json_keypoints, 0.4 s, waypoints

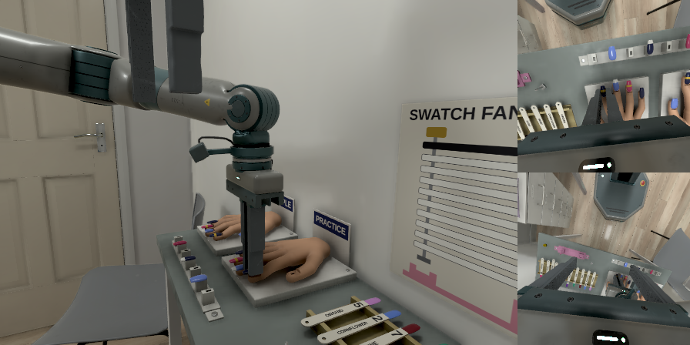R 512 -103 323, 0 0 -100, 0 100 0, 128. L 680 -2 49, 0 0 -100, 14 99 0, 12. Camera 426 -408 288, 54 83 -17, 84 -55 0
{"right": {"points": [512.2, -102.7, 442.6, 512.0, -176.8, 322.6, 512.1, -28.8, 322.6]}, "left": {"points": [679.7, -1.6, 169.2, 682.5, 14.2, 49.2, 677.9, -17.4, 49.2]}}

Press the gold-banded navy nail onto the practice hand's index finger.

{"right": {"points": [512.6, -103.0, 442.4, 512.2, -177.0, 322.4, 512.4, -29.0, 322.4]}, "left": {"points": [680.7, -1.2, 160.2, 683.2, 12.6, 40.2, 679.2, -15.3, 40.2]}}
